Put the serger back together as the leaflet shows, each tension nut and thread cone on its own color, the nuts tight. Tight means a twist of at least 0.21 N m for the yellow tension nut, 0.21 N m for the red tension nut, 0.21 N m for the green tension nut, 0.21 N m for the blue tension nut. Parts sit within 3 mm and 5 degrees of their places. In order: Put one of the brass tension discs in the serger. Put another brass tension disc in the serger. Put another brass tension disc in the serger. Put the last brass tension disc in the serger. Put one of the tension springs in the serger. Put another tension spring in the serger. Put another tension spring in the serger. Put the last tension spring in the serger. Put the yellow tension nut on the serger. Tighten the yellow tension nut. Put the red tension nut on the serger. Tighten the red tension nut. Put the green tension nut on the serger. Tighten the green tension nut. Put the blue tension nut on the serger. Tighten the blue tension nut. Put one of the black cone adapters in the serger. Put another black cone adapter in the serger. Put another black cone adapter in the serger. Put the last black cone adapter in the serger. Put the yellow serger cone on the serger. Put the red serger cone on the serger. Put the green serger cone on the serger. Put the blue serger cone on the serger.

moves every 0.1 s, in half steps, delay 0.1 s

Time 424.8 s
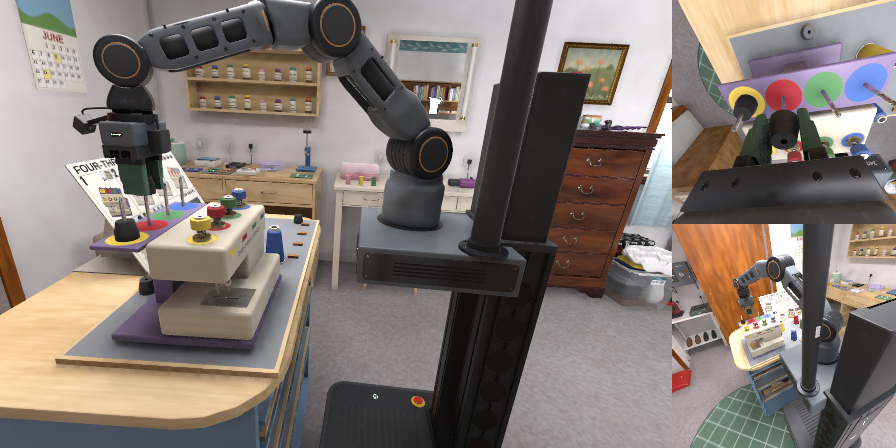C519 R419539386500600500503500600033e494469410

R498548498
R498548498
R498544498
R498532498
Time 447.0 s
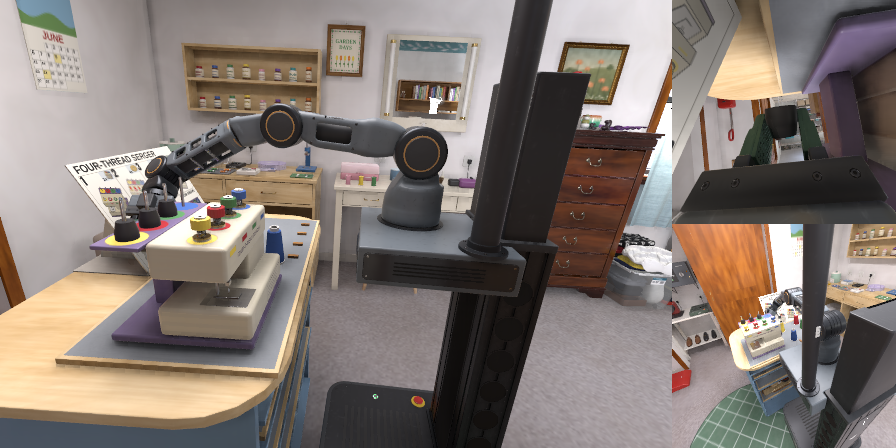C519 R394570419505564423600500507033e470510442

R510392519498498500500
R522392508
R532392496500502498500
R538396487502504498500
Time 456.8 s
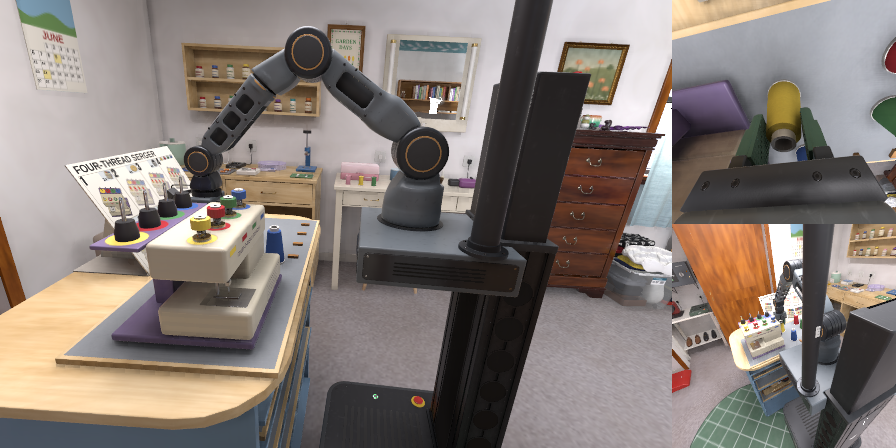C519 R423581443500600500504500600039e484475435

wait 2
R499482496
R499460496
R497432496
R497412496
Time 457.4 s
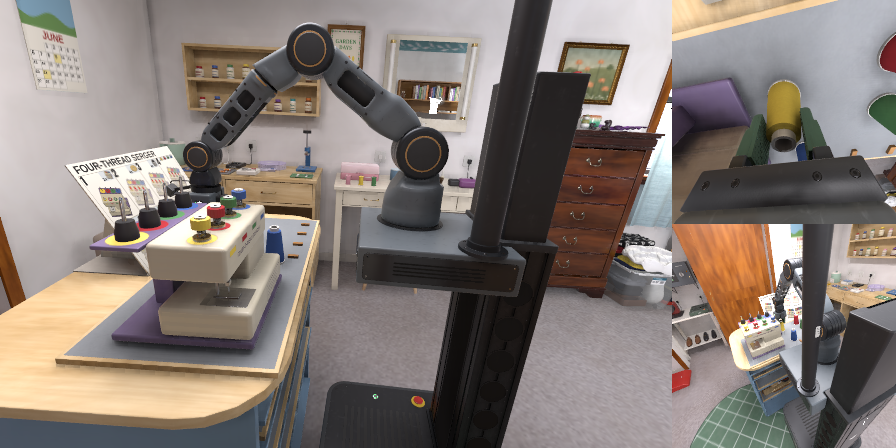C519 R423577443500600500504500600039e486473435

R497396494
R499388492
R499388492
R498388490
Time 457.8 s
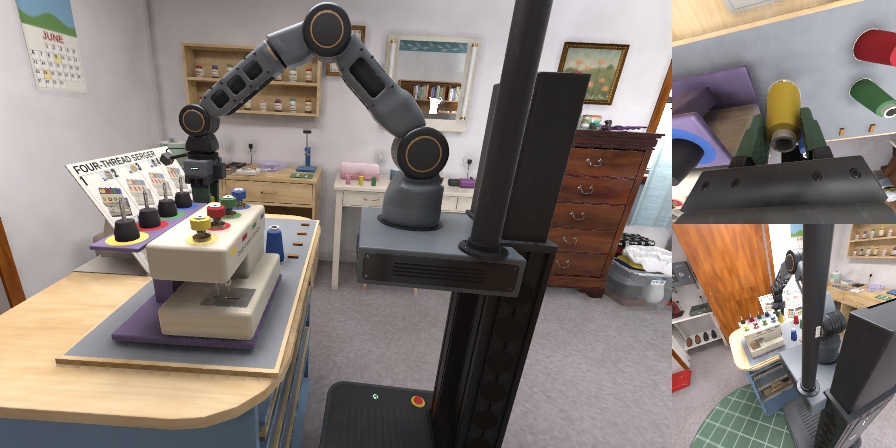C519 R423556443499600500504500600039e495463434

R497388486
R496388480
R495392474
R495398464
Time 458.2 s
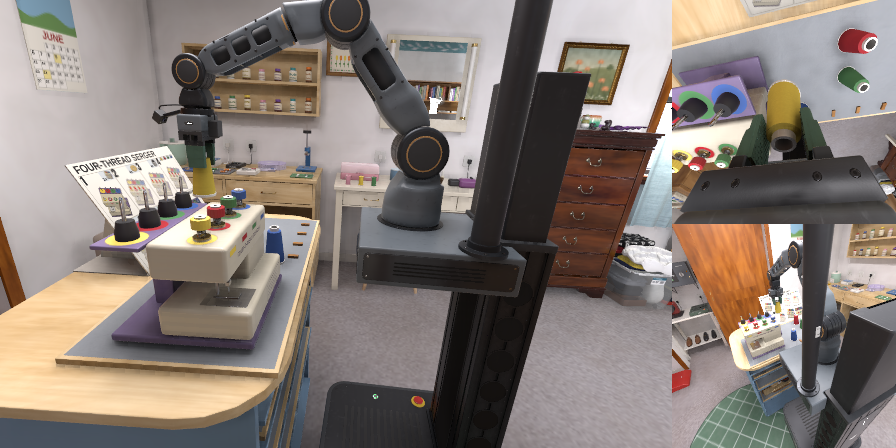C519 R423532440499600500504500600039e502457433

R495422450
R494446436
R492468414
R492480396
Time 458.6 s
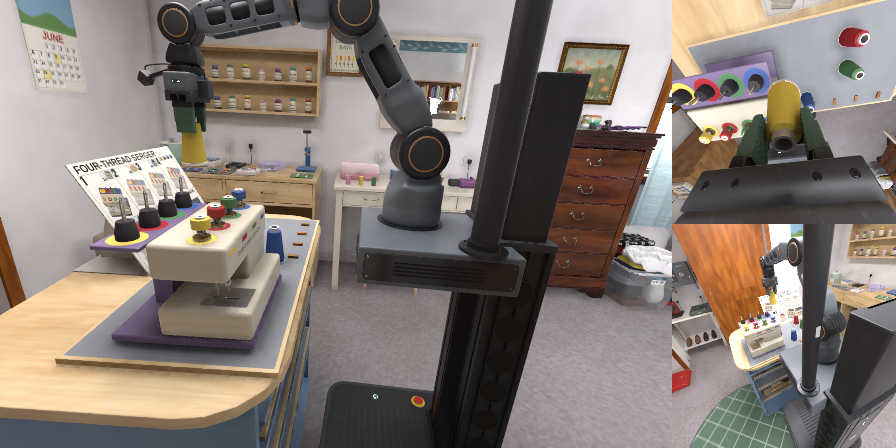C519 R422513429500600500504500600039e505456428

R491492386
R490498382
R490504382
R490506384
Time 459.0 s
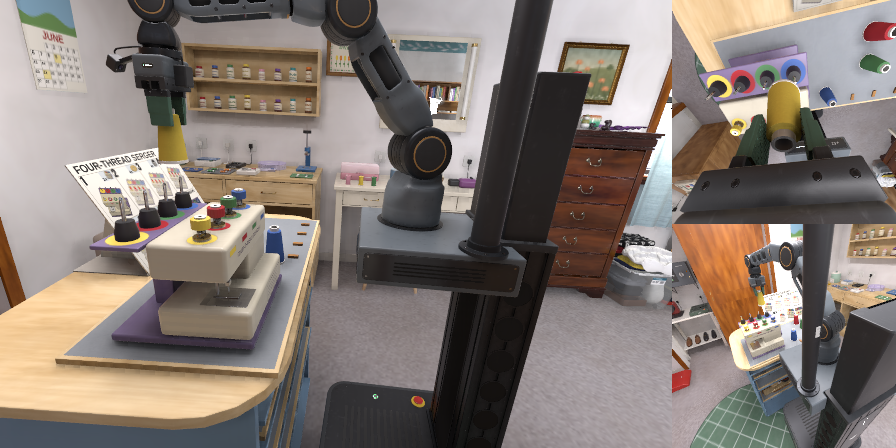C519 R421510405500600500504500600039e501460419

R490510384
R490512384
R490518394
R489526410
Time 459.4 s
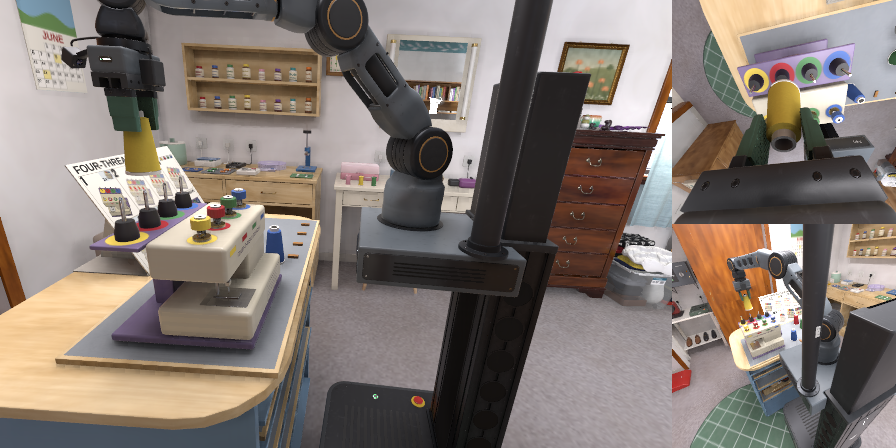C519 R420512384500600500504500600039e496466410

R490540439
R492550467
R495554487
R497552494
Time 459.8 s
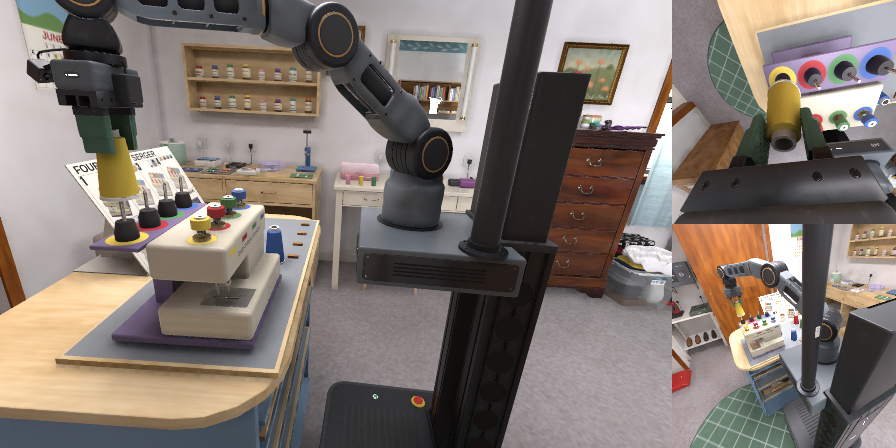C519 R419519371500600500504500600039e493473404

R497540496
R495524497
hold
hold
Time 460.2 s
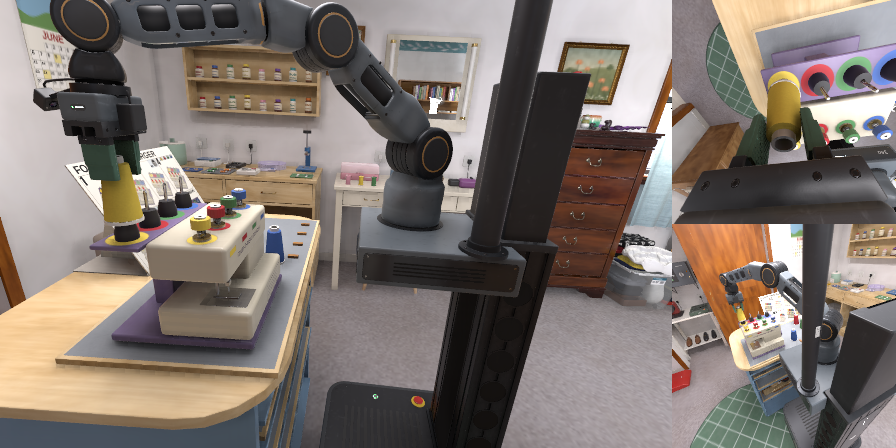C519 R419528371500600500504500600039e492473403

hold
hold
hold
R493500495
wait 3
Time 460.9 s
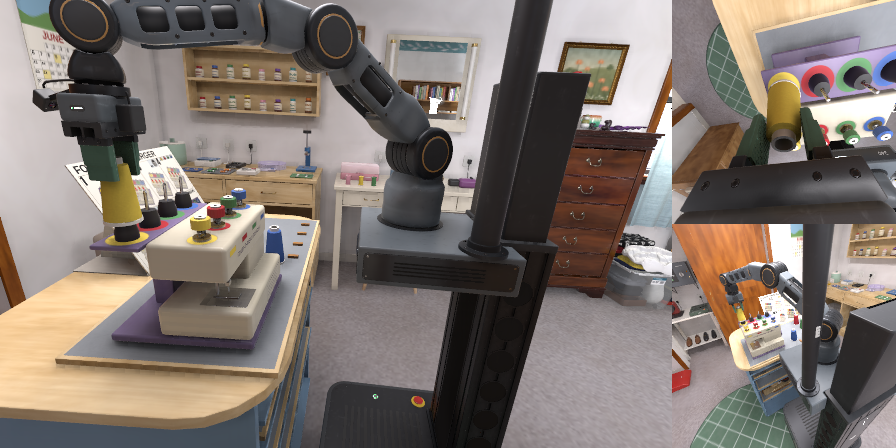C519 R419528371500600500504500600039e492474403

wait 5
R497510496
R497518496
R497520494
R497516494
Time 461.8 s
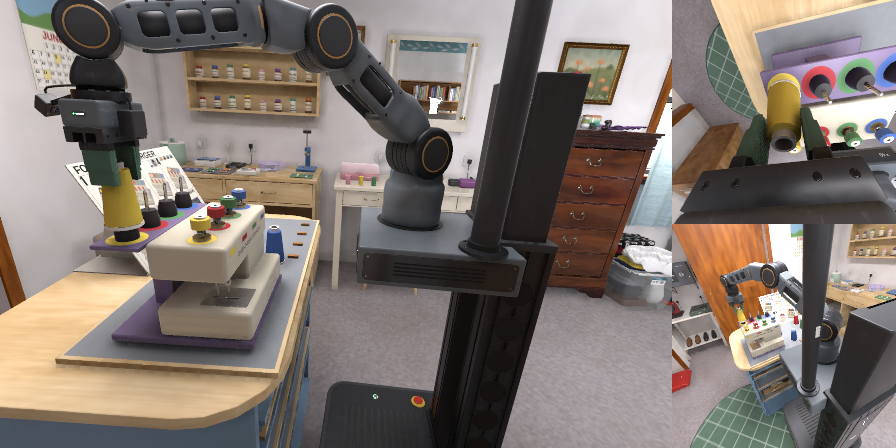C519 R419530371500600500504500600039e492474403

R495514497
R495510497
R495510497
R497510496
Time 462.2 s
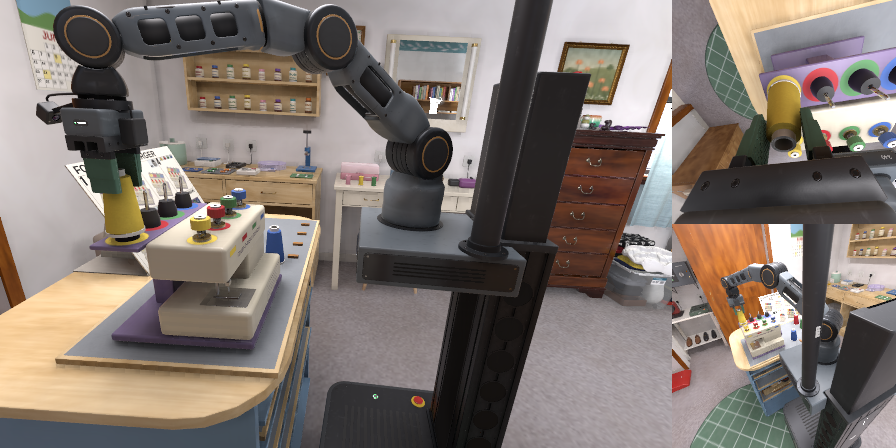C519 R419533371500600500504500600039e492474403

hold
hold
hold
R495506495
R495510495
